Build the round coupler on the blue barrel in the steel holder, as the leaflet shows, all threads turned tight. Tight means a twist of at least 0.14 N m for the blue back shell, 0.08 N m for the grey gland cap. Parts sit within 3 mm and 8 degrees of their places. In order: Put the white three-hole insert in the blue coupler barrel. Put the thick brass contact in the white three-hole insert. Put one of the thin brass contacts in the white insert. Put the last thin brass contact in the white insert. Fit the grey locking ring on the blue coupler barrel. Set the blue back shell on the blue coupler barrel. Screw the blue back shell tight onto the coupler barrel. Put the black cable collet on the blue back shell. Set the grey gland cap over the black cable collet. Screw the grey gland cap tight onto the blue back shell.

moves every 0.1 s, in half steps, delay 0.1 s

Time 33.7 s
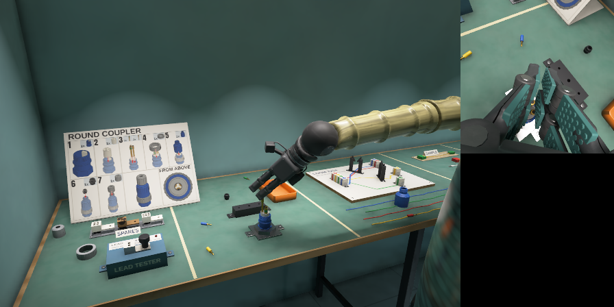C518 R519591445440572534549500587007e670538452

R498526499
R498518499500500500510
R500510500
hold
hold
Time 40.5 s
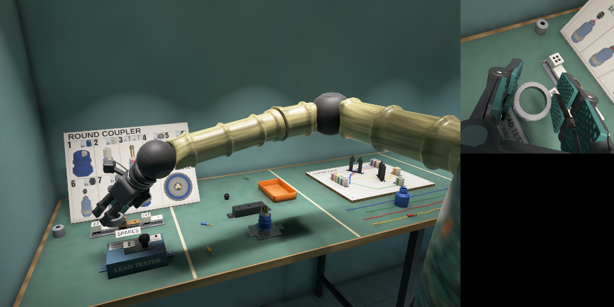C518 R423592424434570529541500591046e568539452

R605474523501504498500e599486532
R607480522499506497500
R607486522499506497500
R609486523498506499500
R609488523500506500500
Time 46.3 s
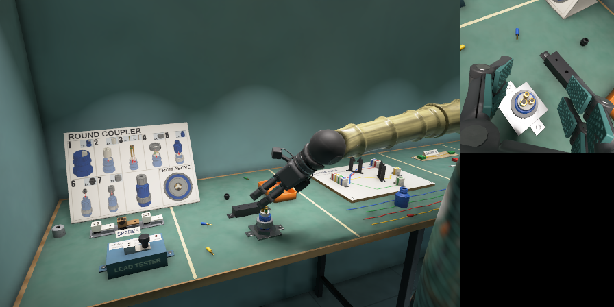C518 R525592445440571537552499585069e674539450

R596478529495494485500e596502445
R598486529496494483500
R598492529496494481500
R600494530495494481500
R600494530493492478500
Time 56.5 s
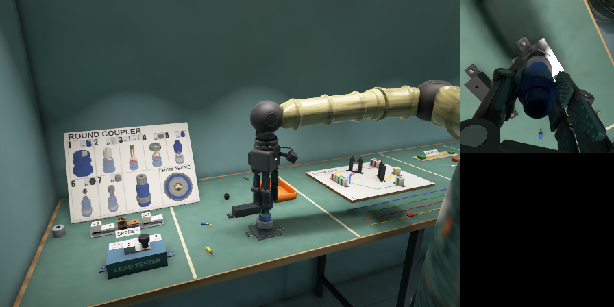C518 R524596444500600499448499415039e642532460

R498526499
R501522498
R501516498
R498514499e496510500
R498516499501506498500e499514502
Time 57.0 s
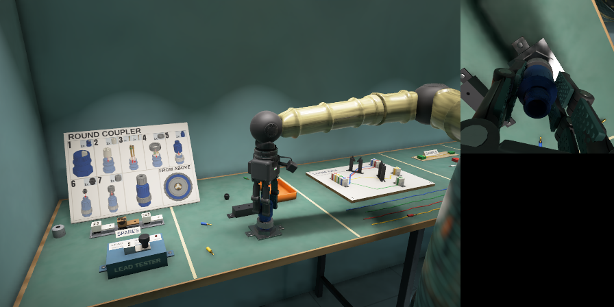C518 R523602444500600499448499415039e642535460

R500510500503542499500e497508501
R500504500502582501500e500504500
R500504500500600500500
R498504499500602500500
R498504499502602501500
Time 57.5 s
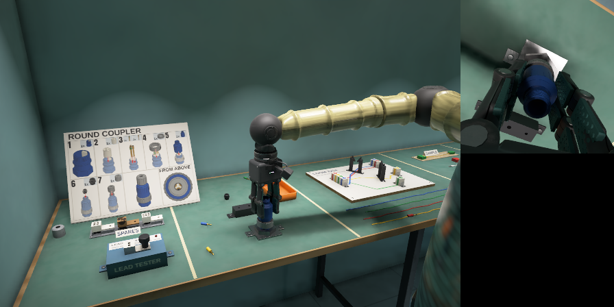C518 R523604444500600500409500459039e641536461

R498504499502602501500e500502500
R498504499500602500500
R500504500500604500500e500508500
R498504499502604501500
R497504501502602501500
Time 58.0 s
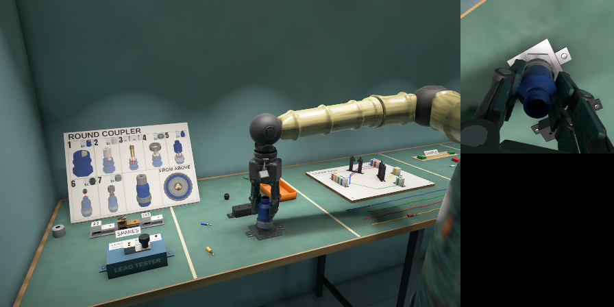C518 R523604444500600499415500552039e641536461

R499504502502602501500
R499504502502604501500e504504500
R499504502502604501500
R499504502502602501500
R499504502503602499500e496502500
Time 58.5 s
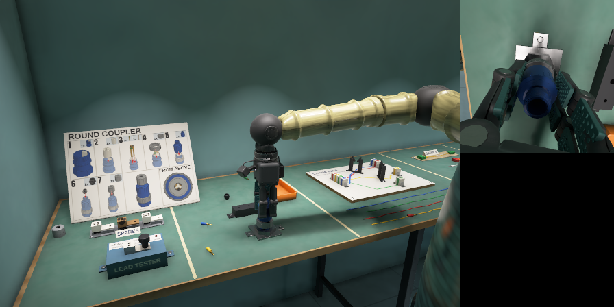C518 R523604444500600499495501600039e642536460

R499504502503602499500
R499504502502604501500
R499504502502604501500e500504500
R499504502503602499500
R499504502503602499500
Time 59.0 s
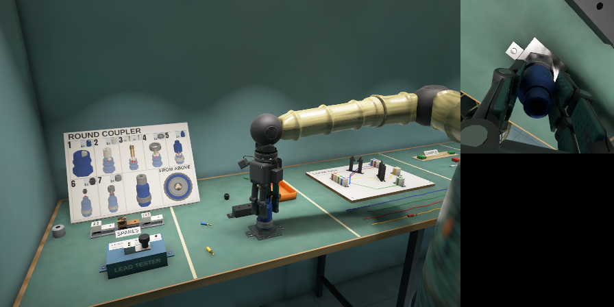C518 R523604444499600499579501561039e642536460

R502504501503604499500e500502500
R502504501503604499500
R502504501503602499500
R500504500501602498500e497502501
R500504500501602498500
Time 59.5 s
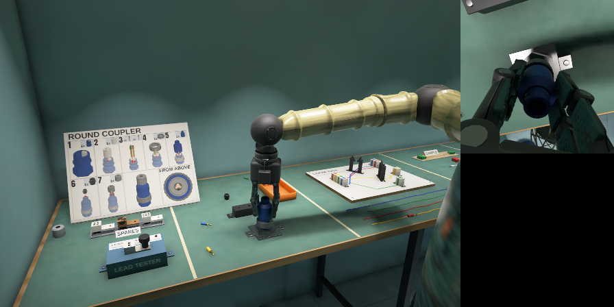C518 R523604443499600500595501470039e642535460

R502504501501572498500
R502502501501530498500
hold
hold
R502504501501502498518
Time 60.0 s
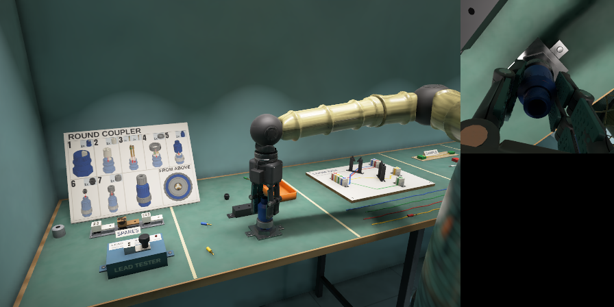C518 R523604444499600500575500434039e641535461

hold
hold
hold
hold
hold
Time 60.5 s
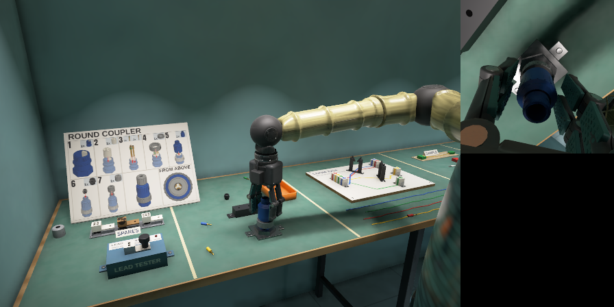C518 R524605444500600500574500433057e641535461

hold
hold
hold
R499498497500456500500
R498498499498414499500e500502500
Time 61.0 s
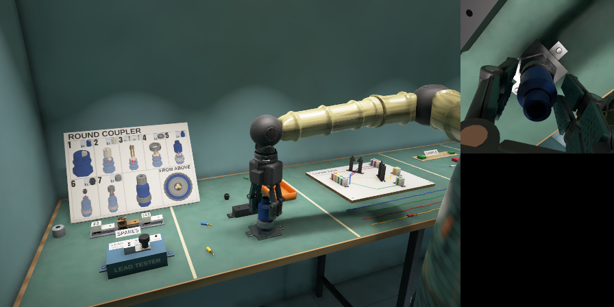C518 R523605444500600500577500436057e641535461

R500498500498400499500
R500500500500398500500e500508500
R498498499500398500500
R499502497498398499500
R498500499498398499500e500502500
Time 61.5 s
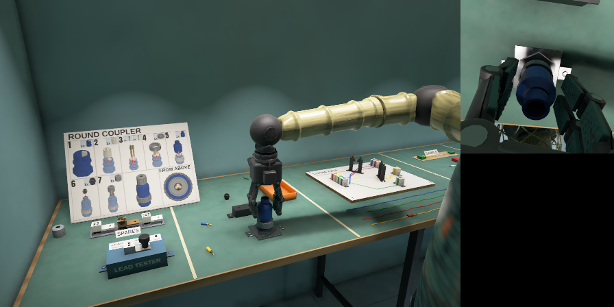C518 R523604444500600500596500526057e641536461

R500498500500400500500
R500498500500400500500
R500498500498398499500e500502500
R499500497498398499500
R501500498498400499500
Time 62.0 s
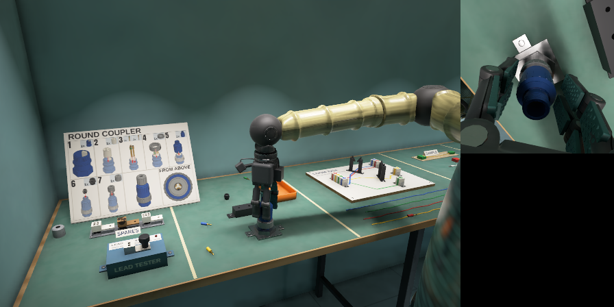C518 R523604444500600500533500594057e641536461

R500498500500400500500e500504500
R498500499500398500500
R498500499498398499500
R500498500498400499500e500498500
R501500498500400500500
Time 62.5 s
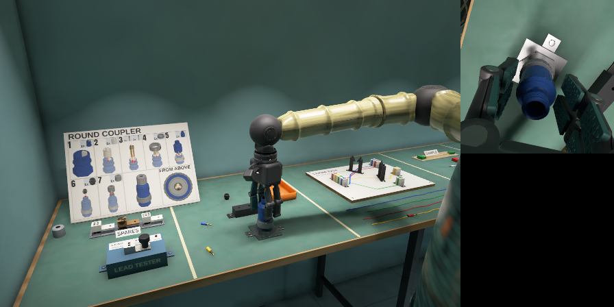C518 R523604444500600500441500581057e641536461

R501500498500398500500e500506500
R498498499498398499500
R498500499498398499500
R500500500500398500500e498504499
R500498500500400500500
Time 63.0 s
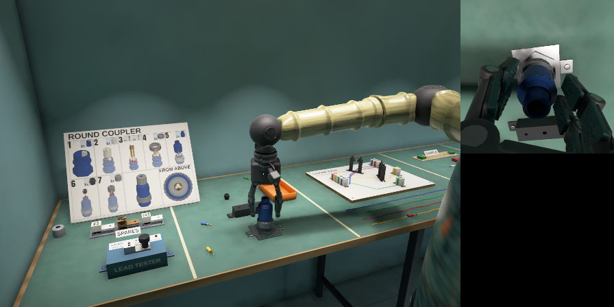C518 R523604444500600500400500497057e641536461

R501500498498400499500
R498498499498398499500
R498500499500400500460e500502500
R500500500500430500460
R501500498500470500460
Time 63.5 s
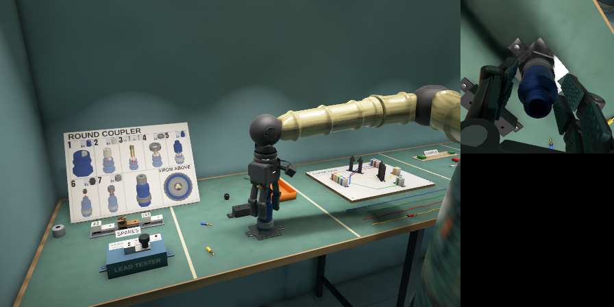C518 R523604444500600500443500418051e641536461

R500498500500494500460
R500498500500502500500
R500500500500532500500
R500500500500572500500e500502500
R500500500503596499500
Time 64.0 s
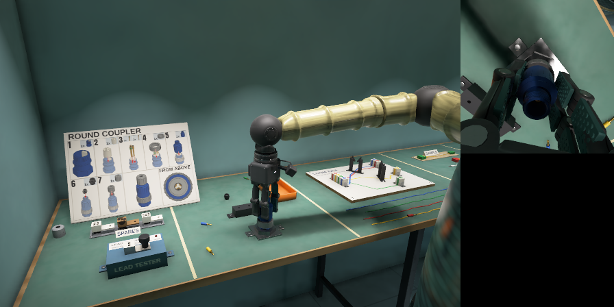C518 R523604444500600499434499425039e641536460

R498500499503602499500e497504501
R498500499502602501500
R500500500502602501500
R500500500502602501500
R500500500502600501500e504504500
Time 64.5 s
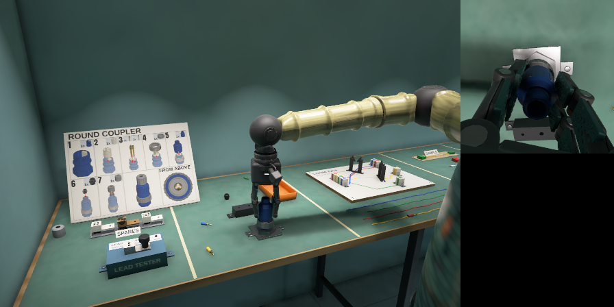C518 R523605444500600499401500511039e641536461

R500500500502600501500
R500500500502602501500
R500500500502602501500e498498499
R498500499503602499500
R500500500503602499500e502502501
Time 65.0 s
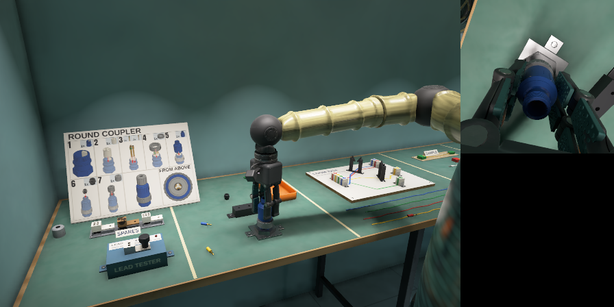C518 R523605444500600499453501588039e642536460

R500500500502602501500
R500500500502600501500
R500500500503600499500e496504500
R500500500503602499500
R500500500503602499500
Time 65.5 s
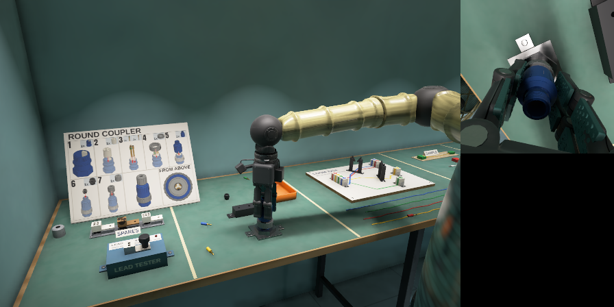C518 R523605443500600499545501589039e642536461

R500500500503602499500e496500500
R500500500503602499500
R502500501503602499500
R502500501501602498500e500498500
R502500501501600498500
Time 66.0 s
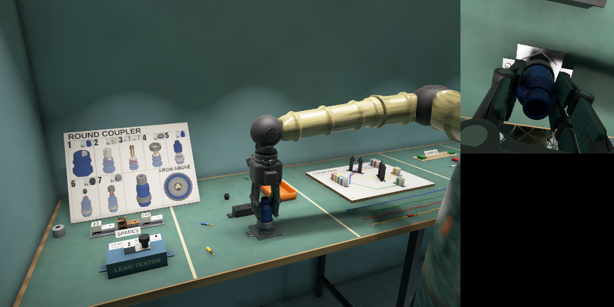C518 R523605443499600500599501513039e642536461

R502500501503600499500e496504500
R503500499503602499500
R501500498501582498500
R501500498501542498500
hold
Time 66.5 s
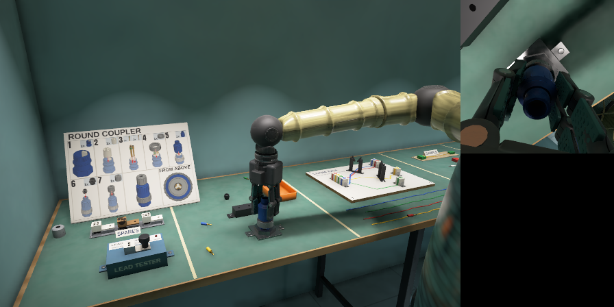C518 R523605444499600500576500435039e642536461

hold
R501500498500500500518
hold
hold
R500498500
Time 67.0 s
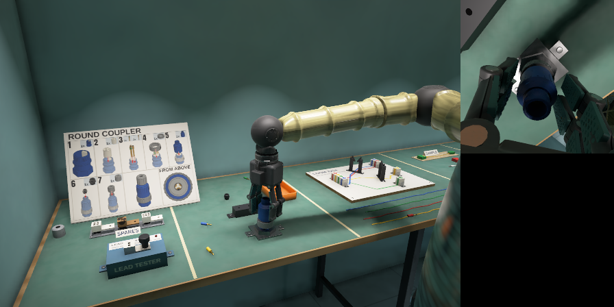C518 R524605443499600500574501433057e642536460

hold
hold
hold
hold
hold
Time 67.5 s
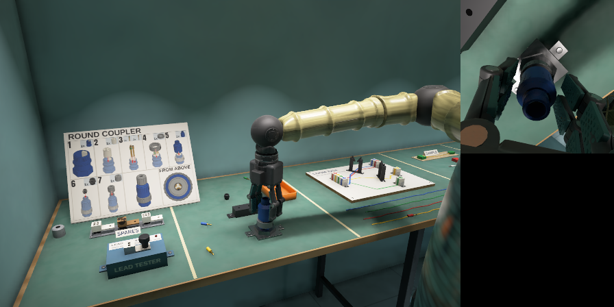C518 R524605444499600500574501433057e642536460

R499498497
hold
hold
hold
R498500499499456497500
R498500499499414497500e497506501
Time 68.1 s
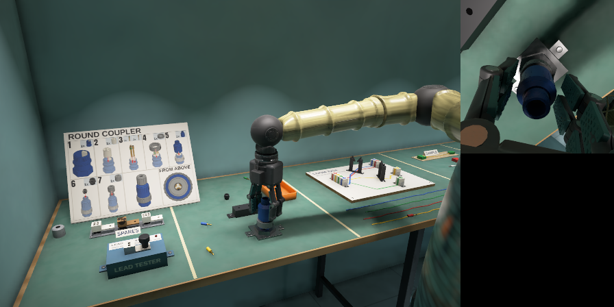C518 R523605443500600500577500436057e642536460

R498500499500400500500
R500500500500400500500
R500498500498398499500e500500500
R499500497498398499500
R498500499500400500500
